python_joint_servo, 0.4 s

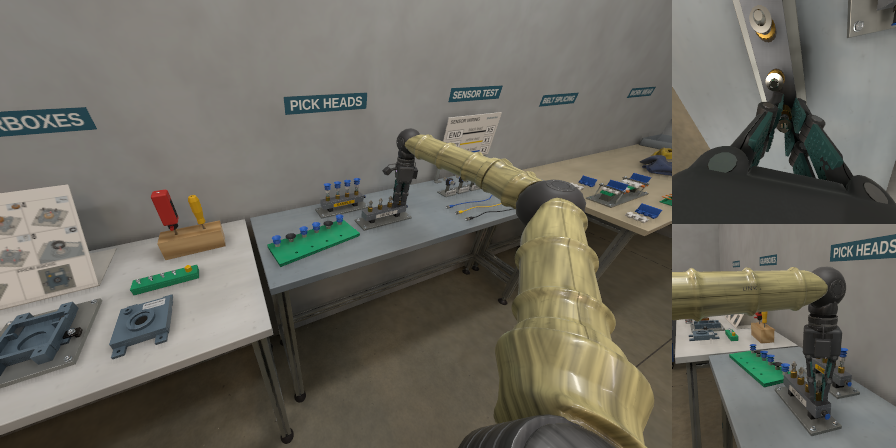R joints 104 66 77 65 -85 -92 123, 792 -724 945, 0 0 -100, 83 -56 0, 14. Torso joints 555. Camera 128 -45 1423, 72 -41 -55, -50 -87 0
arm.servo_j([1.819, 1.146, 1.341, 1.143, -1.477, -1.605, 2.146])
arm.gripper.move(0.014)
torso.move(0.555)

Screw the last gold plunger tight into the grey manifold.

arm.servo_j([1.828, 1.146, 1.326, 1.138, -1.471, -1.602, 2.652])
arm.gripper.move(0.029)
